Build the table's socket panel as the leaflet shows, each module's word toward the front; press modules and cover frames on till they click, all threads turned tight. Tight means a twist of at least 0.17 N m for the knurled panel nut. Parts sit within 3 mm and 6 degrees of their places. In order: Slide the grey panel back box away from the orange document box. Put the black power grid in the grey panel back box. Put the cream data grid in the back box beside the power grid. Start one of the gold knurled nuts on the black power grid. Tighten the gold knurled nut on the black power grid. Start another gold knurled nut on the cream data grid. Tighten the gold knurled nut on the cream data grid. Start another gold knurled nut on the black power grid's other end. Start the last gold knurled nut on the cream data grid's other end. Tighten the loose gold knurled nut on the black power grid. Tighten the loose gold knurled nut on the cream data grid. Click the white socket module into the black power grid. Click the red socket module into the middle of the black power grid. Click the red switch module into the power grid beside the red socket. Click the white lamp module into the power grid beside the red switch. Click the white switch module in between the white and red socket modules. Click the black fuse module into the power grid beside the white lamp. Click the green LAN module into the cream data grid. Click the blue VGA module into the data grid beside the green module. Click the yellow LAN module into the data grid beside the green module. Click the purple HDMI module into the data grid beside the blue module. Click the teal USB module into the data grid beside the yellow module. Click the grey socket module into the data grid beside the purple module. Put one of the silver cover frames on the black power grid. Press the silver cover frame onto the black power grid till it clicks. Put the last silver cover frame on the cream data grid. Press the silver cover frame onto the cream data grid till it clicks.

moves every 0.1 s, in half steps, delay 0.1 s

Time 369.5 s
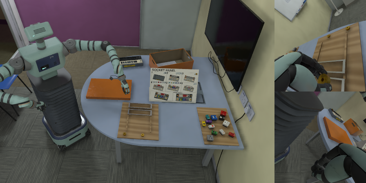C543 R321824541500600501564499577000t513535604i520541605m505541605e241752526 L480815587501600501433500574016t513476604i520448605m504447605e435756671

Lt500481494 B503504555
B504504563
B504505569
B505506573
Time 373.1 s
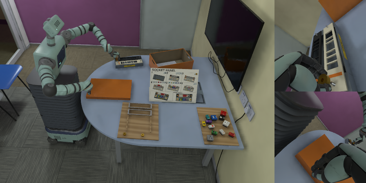C543 R402824589500600500491500600000t513535604i520541605m505541605e356752522 L451835729500600500422500437016t512476604i520448605m504447605e386760766

hold
hold
Lt502481494m500509497
L498498500
L498498502
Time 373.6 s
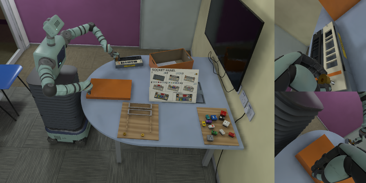C543 R402824589500600500491500600000t513535604i520541605m505541605e356752522 L451836729500600500422500438016t512476604i520448605m504447605e387761766

hold
hold
hold
L500508498
L502518498500498500500
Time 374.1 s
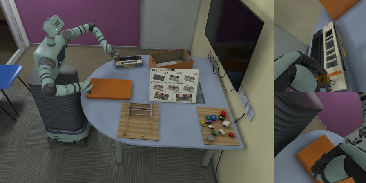C543 R402824589500600500491500600000t513535604i520541605m505541605e356752522 L451836729500600500422500438016t512476604i520448605m504447606e386761766

L502520498
L500518500500502498500
L498510500500520498500
L496500500500540500500e484490514
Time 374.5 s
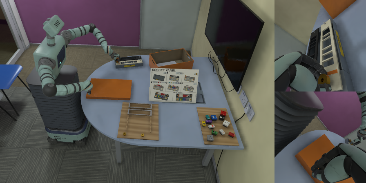C543 R402824589500600500491500600000t513535604i520541605m505541605e356752522 L452840729500600500422500437016t512476604i520448605m504447606e388764765

L496496500500564500500
L496496500500582500500
L496496500498590500500
L496498500498590500500
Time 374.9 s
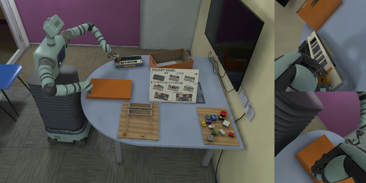C543 R402824590500600500491500600000t513535604i520541605m505541605e356752522 L451841729500600501403500478016t512476604i520448606m504447606e382761770

L496496500498574500500
L496496500498556500500e509470493
L494498499500546500500
L494496499500544500500
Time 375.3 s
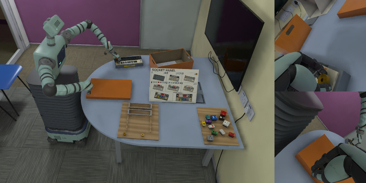C543 R402824590500600500491500600000t513535604i520541605m505541605e356752522 L451841729500600500407500537016t512476604i520448606m504446606e380753771

L498496500500542500500
L498496502502542500500t502483494i499510496m501511495
L496496500500542500500
L496496500498542500500
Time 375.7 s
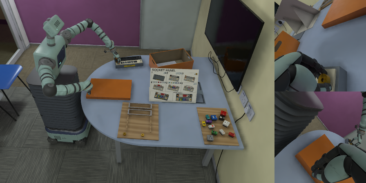C543 R402824589500600501491499600000t513535604i520541605m505541605e356752522 L451841729500600501421500561016t513476604i520448606m505446606e381754770

L496496500500556500500
L496496500500576500500
L496496500500588500500
L496496500500592500500e541560458
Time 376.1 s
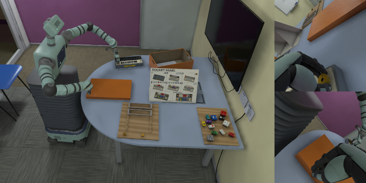C543 R402824590500600500491500600000t513535604i520541605m505541605e356752522 L451841729500600500462500593016t512476604i521449605m506446605e382767769

L496494500500592500500e546566444
L496496502502592500500e553558431
L496496502502590500500e559544420
L496496502502590500500
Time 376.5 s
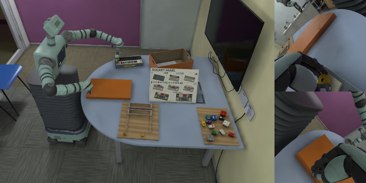C543 R402824590500600500491500600000t513535604i520541605m505541605e356752522 L451841729500600499523501597016t512476604i521449605m506446605e390777760

L496496502504592500500e558514404
L498496502504592498500t503481494i498508497
L498496502504592498500
L498496502506592499500
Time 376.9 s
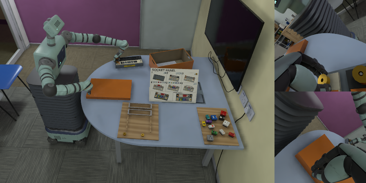C543 R402824589500600500491500600000t513535604i520541605m505541605e356752522 L451841730501600498580501560016t512476604i521449605m506447605e401781742

L498496502504592500500
L498494502504592500500e508496479
L498494502504580498500
L498494502502560498500e501490506
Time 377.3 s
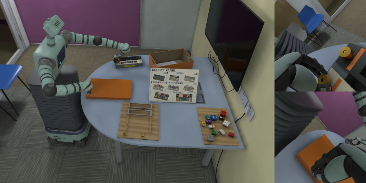C543 R402824589500600501491499600000t513535604i520541605m505541605e356752522 L451841730500600499599500487016t513477604i520449605m506447605e404780734

L498496502502536500500
hold
hold
L498496502500500498500
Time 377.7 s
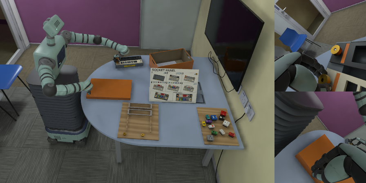C543 R402824589500600501491499600000t513535604i520541605m505541605e356752522 L451841730500600500594500465016t513476604i520449605m506447605e404779734

hold
hold
Lt502482494m499509496
L498494500500498500500t501491498i499504499m499505499
L498494500500494500500t500501500i500499500m501500500
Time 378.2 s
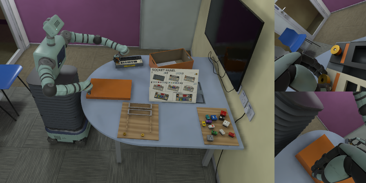C543 R402824589500600501491499600000t513535604i520541605m505541605e356752522 L451841730500600500594500465016t513476604i520449605m506447605e404779735

L496494500500492500500m501499500
L496494500500490500500t500502500i500499500m500499500
L498496500500474500500t500502500i500498500m500498500
L496496500500450500500t500503500i500497500m500497499
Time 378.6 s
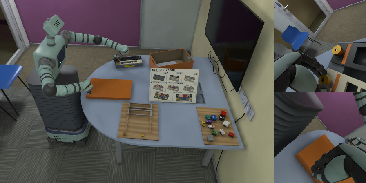C543 R402824589500600500491500600000t513535604i520541605m505541605e356752522 L451841730500600500596500473021t513479604i520447605m506444606e405778733

L496496500500424498500t500508500i500489500m500490499
L496496500500402498500t500506500m499492499
L496496500498394500500i500493500m499495500
L494498499498392500500e467516569
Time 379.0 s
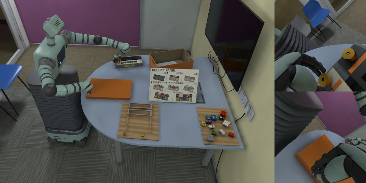C543 R402824589500600501491499600000t513535604i520541605m505541605e356752522 L451841729500600501597499525034t513484604i521438605m506437605e405778733

L494498501498390500500e446528591
L496494504498390498500
L498494502498390498500
L496496500498390498500
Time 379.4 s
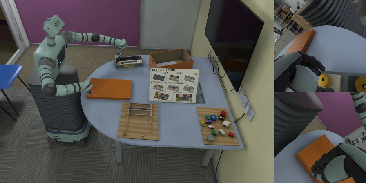C543 R402824590500600500491499600000t513535604i520541605m505541605e355752522 L451841729500600501547499588037t513486604i521436605m505436605e394782752

L496496500498390498500
L498496500498392498500
L498496500498390498500
L498498500498392498500
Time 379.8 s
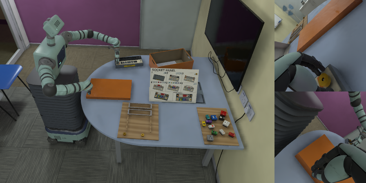C543 R402824590500600500491499600000t513535604i520541605m505541605e356752522 L451841730499600502456498590037t513486604i521436605m505436605e375778772

L496496498498402496500
L494496495498410496500
L494496495498410498500e490518501
L498496498500404498500
